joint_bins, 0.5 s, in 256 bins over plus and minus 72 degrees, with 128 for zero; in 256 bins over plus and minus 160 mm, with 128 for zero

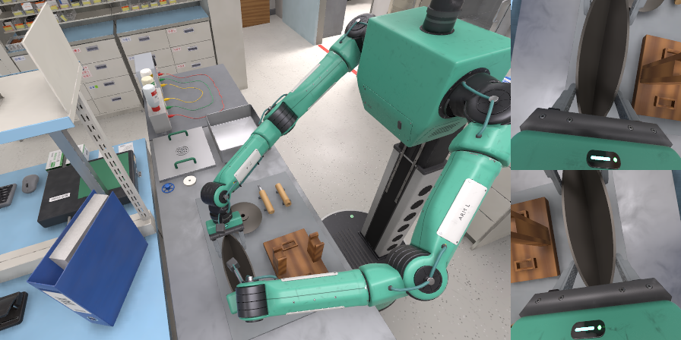R joints 56 -5 -55 40 -117 71 -57, 716 101 92, -1 43 -90, 100 -1 -2, 72. L joints 48 28 -43 58 -109 82 -77, 717 256 93, 0 -42 -91, -100 0 0, 73. Torso joints 831. Base. Camera 751 574 942, -20 -67 -72, -94 34 -6

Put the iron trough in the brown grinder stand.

128 137 130 159 125 144 148 143 127 137 134 154 131 140 144 146 128 128 128 128
